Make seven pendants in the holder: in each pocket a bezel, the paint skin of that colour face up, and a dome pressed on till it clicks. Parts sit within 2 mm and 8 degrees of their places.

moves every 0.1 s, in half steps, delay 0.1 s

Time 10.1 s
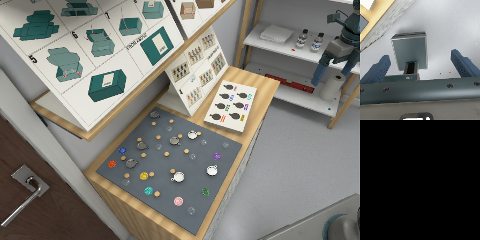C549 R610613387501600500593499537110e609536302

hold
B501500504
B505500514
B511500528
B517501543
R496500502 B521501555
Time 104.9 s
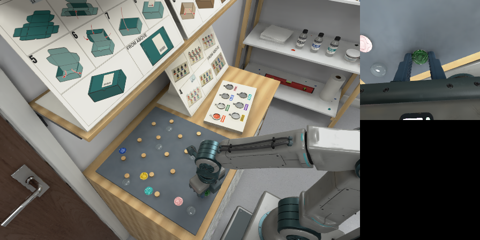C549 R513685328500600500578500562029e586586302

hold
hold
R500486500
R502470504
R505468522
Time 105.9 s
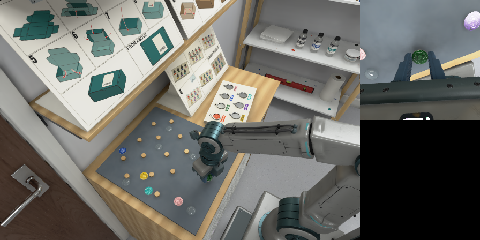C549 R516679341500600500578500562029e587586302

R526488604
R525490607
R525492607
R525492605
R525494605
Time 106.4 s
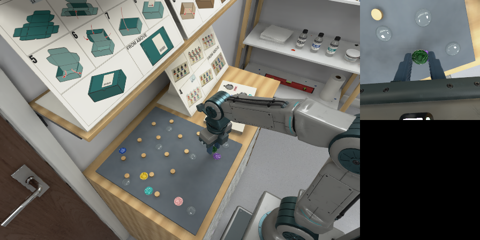C549 R523676367500600500578500562029e578586308

R525496605
R525498605
R525500605e443516550
R525502607
R525502605
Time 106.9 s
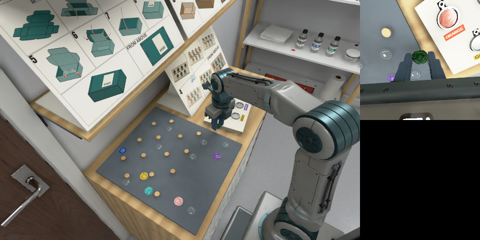C549 R530675394500600499578500562029e565589319

R525504600
R523506597503500501500
R520506583
R516504569
R511504547
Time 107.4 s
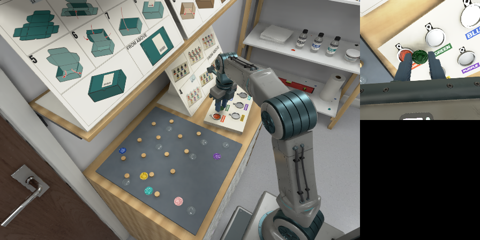C549 R536676419500600500578500562029e555596336

R507504532
R505502517
hold
R501500502
hold
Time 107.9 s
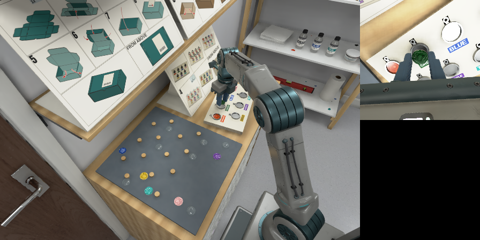C549 R538676427500600501578500562029e553599342

hold
R500512500
R499522498498500501500
R500522500
R500512500
hold
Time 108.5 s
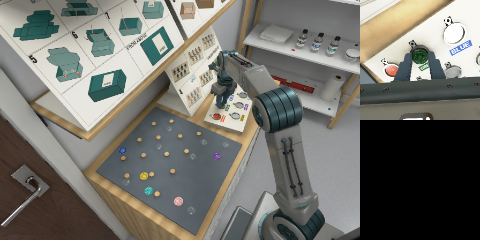C549 R538680427500600500578500562029e552600343

hold
R500500500
hold
R500500500500500500510
R500500500500500500508
hold
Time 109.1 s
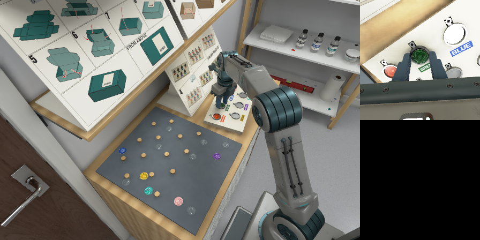C549 R538680427500600500578500562039e552600343

hold
R500498500
R500486500
R497474497
R479476487
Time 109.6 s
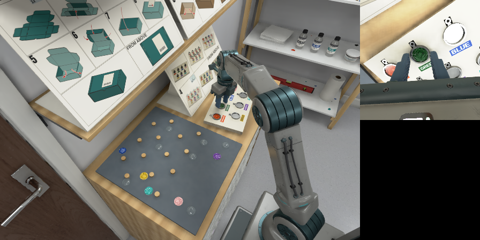C549 R538677427499600500578501562037e553599343

R457490475
R431498460
R417498448
R409498443
R406500442
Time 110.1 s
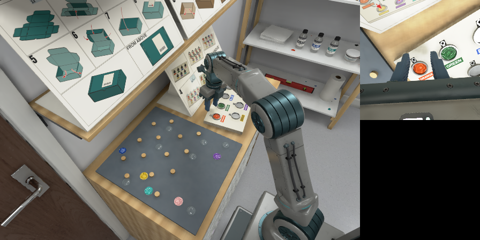C549 R523676418500600500578500562037e550598338

R404502443
R403504441
R404506443
R402506444e462510477
R402506444
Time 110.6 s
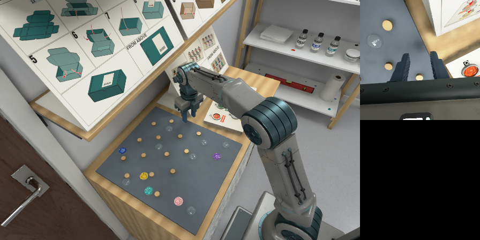C549 R498677404500600500578500562037e544598331

R402508444
R403508445
R403508445
R401508446
R402506448
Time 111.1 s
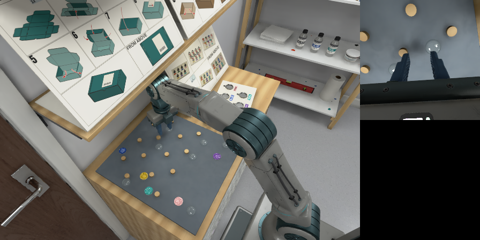C549 R473679390500600500578500562037e533602327

R401506451
R400506453500500500500
R401506457
R407504459
R420502464
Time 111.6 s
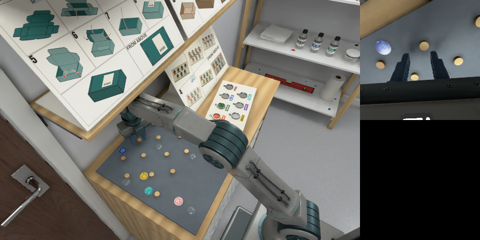C549 R447680378500600500578500562037e519612326

R433502470
R454502478
R470500486
R484498494
R492500497
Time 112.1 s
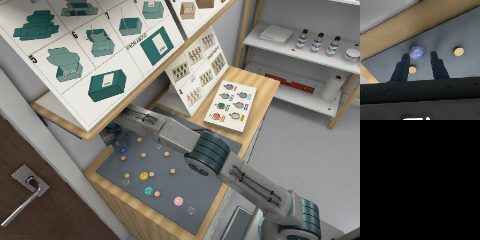C549 R434680372500600500578500562037e510623327

R497500499
hold
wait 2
R502512499499500498500
R502522499
R500524500
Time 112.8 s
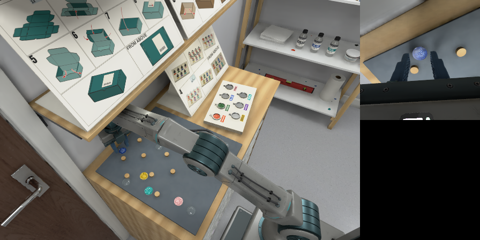C549 R434681372500600500579500562037e509624327

R500516500
R500512500
R500508500
hold
hold
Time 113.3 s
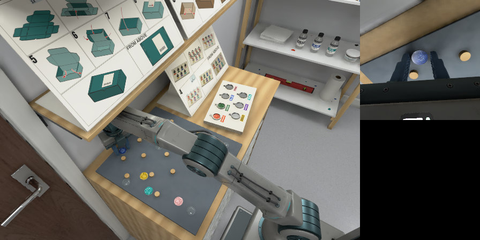C549 R433685372500600500578500562037e509624327

R502504499498500501494
hold
R499504498498500501494
R499504498499500498494
hold
hold
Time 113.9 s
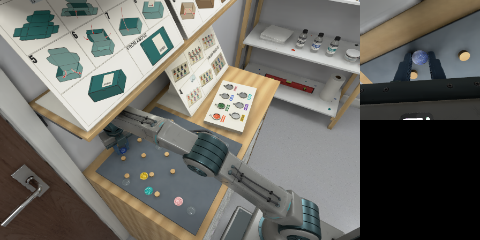C549 R434685372501600500579499562029e509624327

R499504498498500501494
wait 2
R500488500
R503472501
R522472510
R548484521
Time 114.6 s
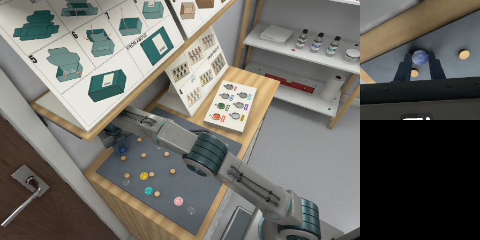C549 R434682371500600499578500562029e509624327

R575494534
R593492541e556440489
R601494544
R604494545502500499500
R603494550
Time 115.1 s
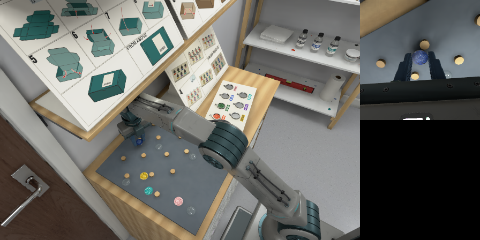C549 R455680381500600499578501562029e524608326

R604492552
R602492552500500500500
R602492552
R599490556
R597492559
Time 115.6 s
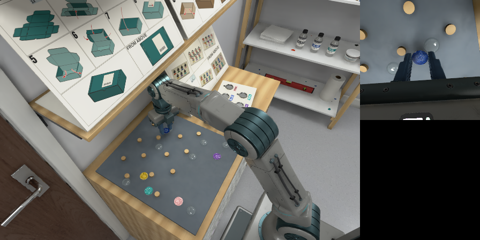C549 R482678393500600500578500562029e538600328

R596492564
R595492566
R592492570
R589494571
R588496574
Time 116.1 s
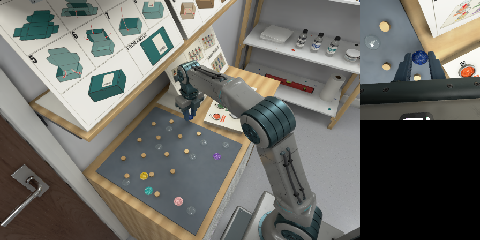C549 R506676410500600500578500562029e545599335

R588498576
R586498576
R585500577e509520546
R582502576
R578504571
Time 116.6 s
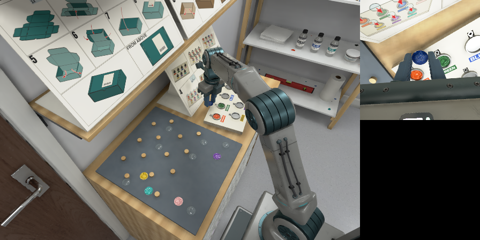C549 R529676429500600499578500562029e549603347

R569504560
R555502548
R539502536
R527500523
R514500512
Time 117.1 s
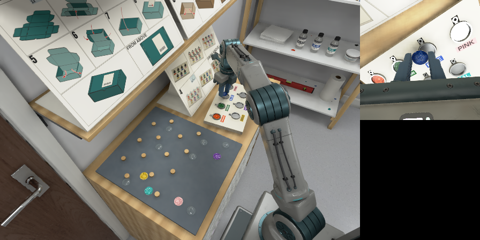C549 R543676441500600499578500562029e552607355

R507500506
hold
hold
hold
R500510500
R500520500
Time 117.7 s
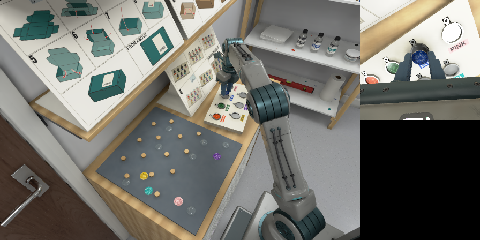C549 R545676443500600500578500562029e552608357

R500522500
R500512500
R500504500
hold
hold
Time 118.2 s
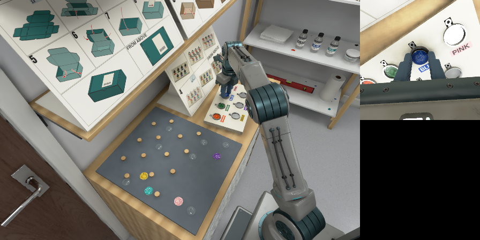C549 R545680443500600500578500562029e552608357

hold
R500500500500500500510
R500500500500500500508
hold
hold
R500492500
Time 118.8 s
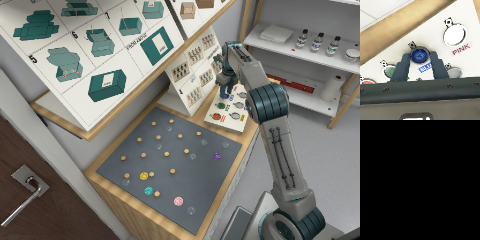C549 R545680443500600500578500562037e552608357

R500478500
R495474487
R485482465
R474490437
R464492415
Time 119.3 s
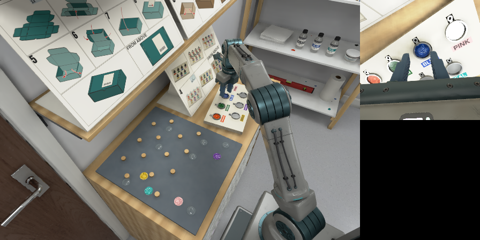C549 R543676440500600500579500562037e552606354

R458494400
R453494394
R453494394
R453496394
R452498392
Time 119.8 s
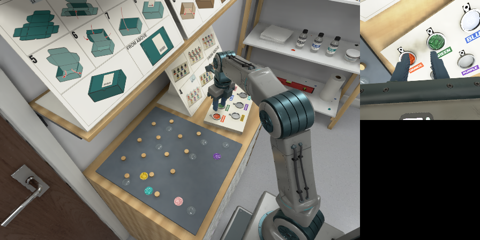C549 R533675416500600500578500562037e555595334

R454498391
R455498393
R453500394
R453502394
R452502392
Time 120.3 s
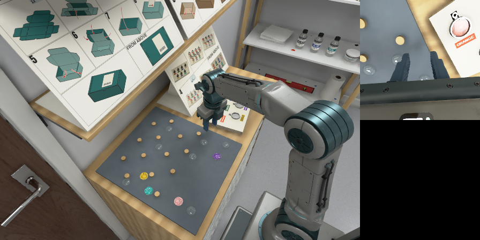C549 R520675389500600500578500562037e564589318

R455504393
R455506393
R453506394
R453508394
R453508394
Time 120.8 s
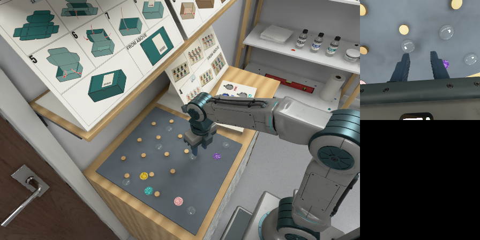C549 R507676359500600500578500562037e572586309

R455510393
R454510396
R455512398
R459510409
R467510423
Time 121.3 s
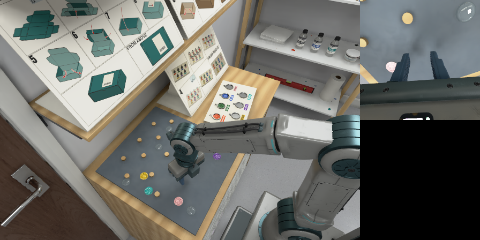C549 R496678335500600500578500562037e572586306

R475508441
R483506459
R490502476
R495500489
R498500494
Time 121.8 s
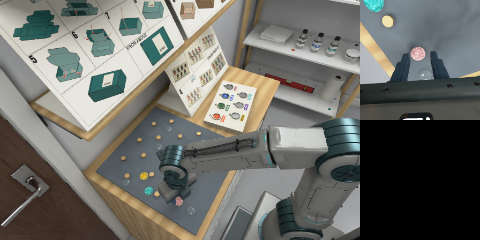C549 R490680321500600500578500562037e569587305

hold
hold
hold
R501514502
R501526502
R500526500
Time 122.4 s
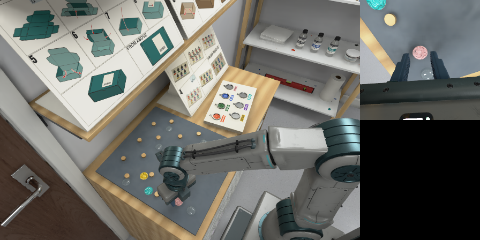C549 R490681320500600500578500562037e568587305

R500516500
R500510500
R500508500
hold
hold
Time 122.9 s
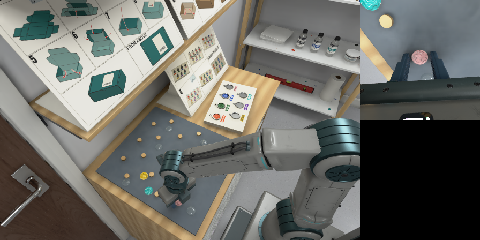C549 R490685320500600500578500562037e566587305

R500504500499500498494
hold
R500504500500500500494
R500504500500500500494
hold
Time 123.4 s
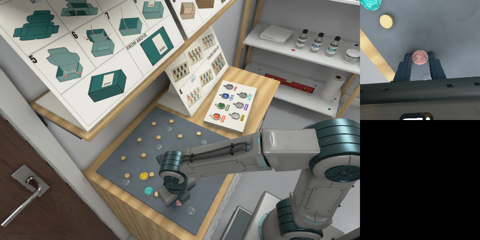C549 R489685320500600500578500562029e566587305

hold
R500504500500500500494
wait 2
R500488500
R502472504
R510470524
R519482546
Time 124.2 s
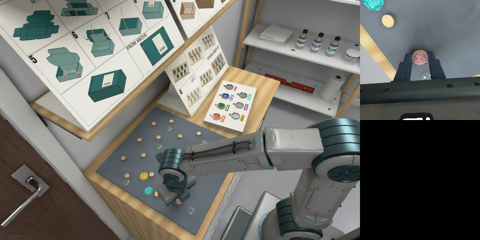C549 R490682321500600500578500562029e567587305

R530490572
R539488588
R544488599
R545490601
R544490603
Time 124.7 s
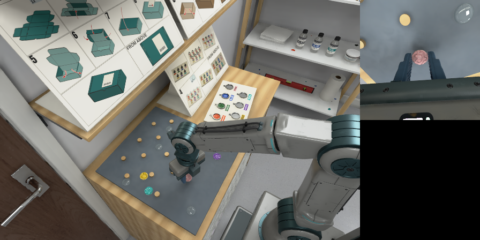C549 R500678343500600500578500562029e572586307

R544490603
R544490603
R545492602
R545492602
R545494602
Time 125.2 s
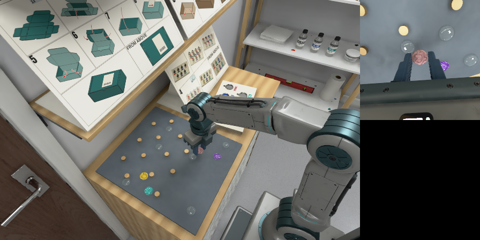C549 R511676367500600500578500562029e571587310

R545496602
R545496602e464510533
R544496603
R541498602501500502500
R545500602
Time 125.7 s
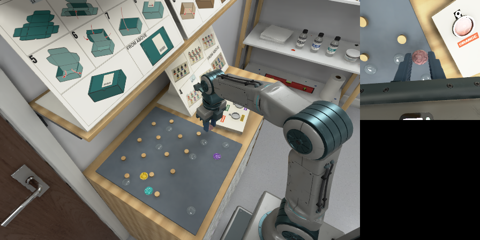C549 R522675393501600500578500562029e563589319

R545500602
R544498603
R544500603
R545502602
R545504602
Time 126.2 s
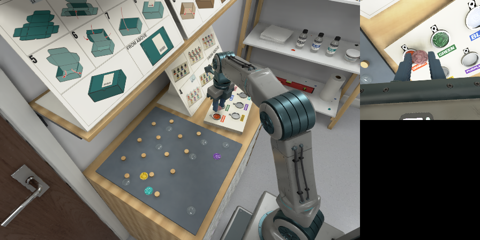C549 R534675419500600499578501562029e554595335

R545504602
R545504602
R542504600
R540504594
R536506580
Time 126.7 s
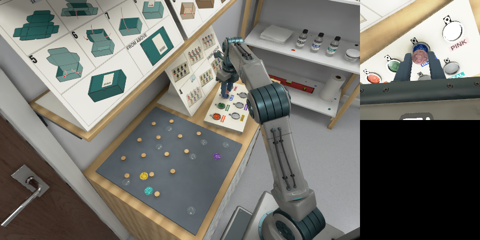C549 R546675447500600499578500562029e553611360

R530504566
R520504548503500501500
R513502531
R507500517
R503500507
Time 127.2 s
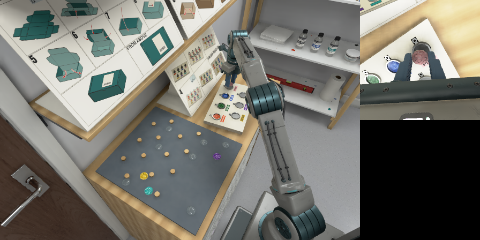C549 R552676458500600500578500562029e556619371

hold
R500500500
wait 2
R500510500
R500520500
R500522500
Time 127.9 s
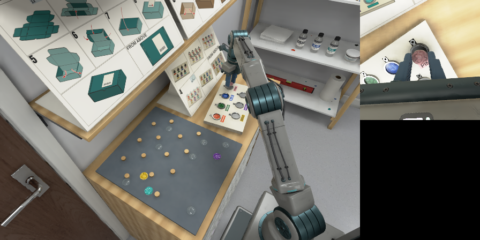C549 R552677459500600500578500562029e556619371

R498512501
R500506500
R500502500
hold
hold
R500500500500500500510
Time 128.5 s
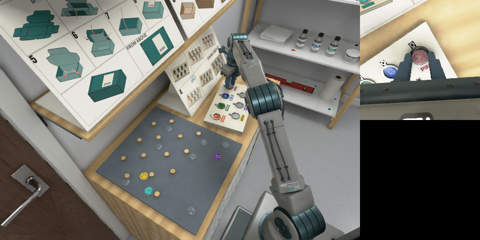C549 R552680459500600500578500562029e556620371

R500500500500500500508
hold
hold
R500492500
R500478500
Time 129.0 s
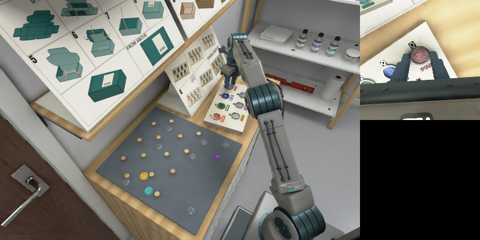C549 R552680459500600500578500562037e556620371

R491472489500498500500
R476482469500496500500e481478471
R457492444500494500500e472460449
R441494427500492500500
R432492416500488500500
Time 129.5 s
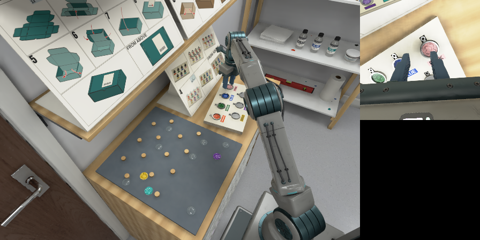C549 R546676451500600500576500564037e552612362

R427494409499488498500
R426496407499488498500
R428496407500488500500
R428496407498488501500
R426496407498488501500
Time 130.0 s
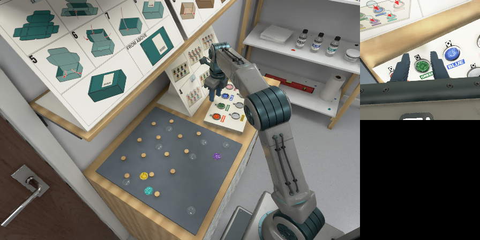C549 R529675431500600501570500572037e549603346

R426498407499488498500
R426500407500488500500
R426500407500488500500
R426502407498488501500
R426502407498488501500
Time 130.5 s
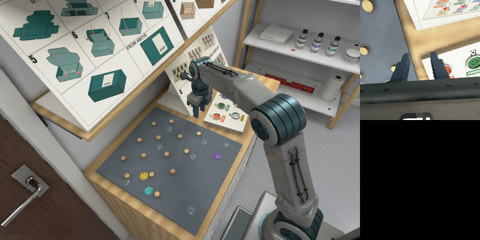C549 R510675407500600501562500579037e549596331

R426504407498488501500
R426504407500488500500
R426506407500488500500
R427506409500488500500
R427506409498488501500e479502470
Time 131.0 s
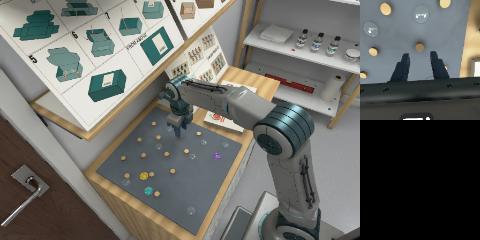C549 R491676384500600500553500585037e548594322

R427508409498488501500
R426510407500488500500
R429512408500490500500
R430512412500490500500
R437510422500490500500
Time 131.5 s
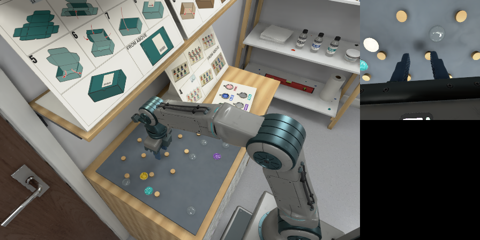C549 R472678361500600500544500590037e542595315

R446508434500490500500
R461508449498494501500
R474506463498496501500
R484504478
R492500490500498500500
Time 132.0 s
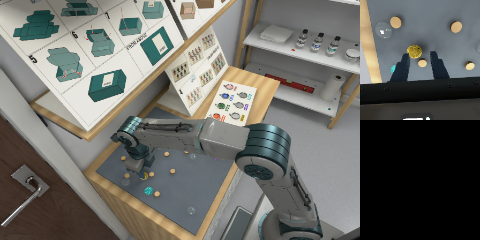C549 R459680345500600500538500593037e536597311

R497500497
hold
hold
hold
R501512502
R500522500
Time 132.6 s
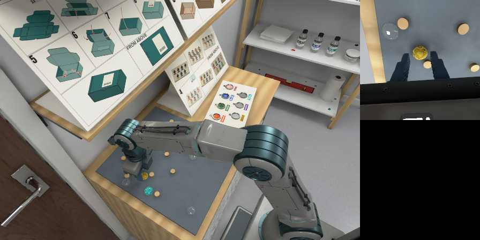C549 R458680344500600500537500593037e535598311

R500524500
R500516500
R500512500
R500508500
hold
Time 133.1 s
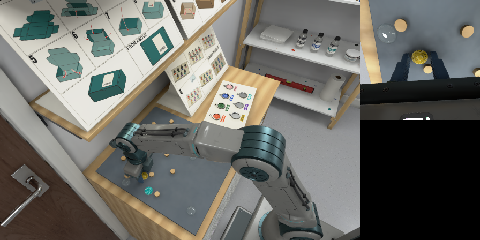C549 R458685344500600500537500593037e534599311

hold
R500504500500500500494
hold
R500504500498500501494
R500504500498500501494
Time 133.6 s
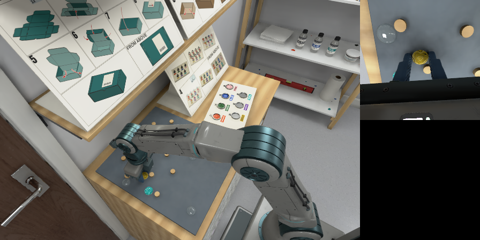C549 R458685344500600500537500593029e534598311

hold
hold
R499504498500500500494
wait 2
R500486500
R503472501
